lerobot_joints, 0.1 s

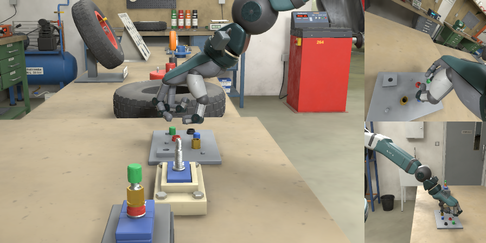R joints 38 21 101 18 22, 553 -350 35, 20 13 -97, 57 -82 0, 13, tips 17 27 106, 17 67 108, 6 44 74. Torso joints 486. Camera 787 335 240, -32 -91 -26, -94 34 -1
{"j1.pos": 37.9, "j2.pos": 21.1, "j3.pos": 101.5, "j4.pos": 18.3, "j5.pos": 22.1, "grip.pos": 13, "thumb_x.pos": 17.3, "thumb_y.pos": 27.5, "thumb_z.pos": 106.3, "index_x.pos": 17.4, "index_y.pos": 66.6, "index_z.pos": 107.5, "middle_x.pos": 6.4, "middle_y.pos": 43.5, "middle_z.pos": 73.9, "t1.pos": 486.3}

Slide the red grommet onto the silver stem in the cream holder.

{"j1.pos": 37.3, "j2.pos": 23.4, "j3.pos": 102.7, "j4.pos": 14.7, "j5.pos": 22.3, "grip.pos": 13, "thumb_x.pos": 17.0, "thumb_y.pos": 27.2, "thumb_z.pos": 106.2, "index_x.pos": 16.9, "index_y.pos": 66.1, "index_z.pos": 107.6, "middle_x.pos": 6.6, "middle_y.pos": 43.8, "middle_z.pos": 73.4, "t1.pos": 486.4}
